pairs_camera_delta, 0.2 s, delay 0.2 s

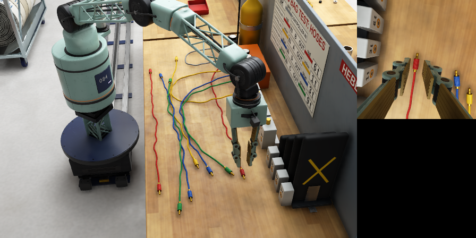R 233 142 1381, 5 84 54, -99 10 -6, 28. Base. Camera 1895, -4 -76 -65

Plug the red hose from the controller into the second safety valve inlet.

position x=+1 y=+24 z=+32 | base forward=+0 left=+0 turn_left=+0.0
